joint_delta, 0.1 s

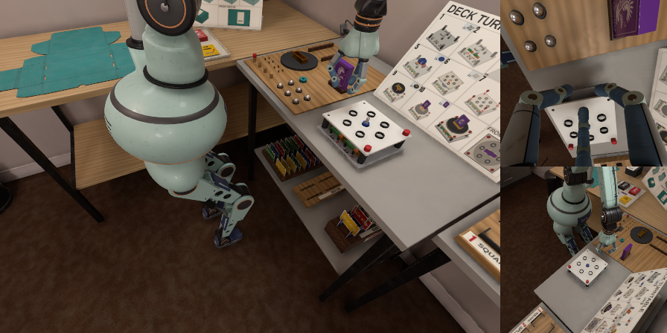R joints 26 22 116 5 35 14, 376 -193 903, 1 -1 -100, 73 -69 1, 39, tips 0 -27 146, 24 14 147, -24 14 146. Torso joints 263. Base. Camera -155 -623 1278, 30 57 -77, 89 -45 2

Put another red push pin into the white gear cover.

R445471556495472557499i500500500m500500500 B500500500
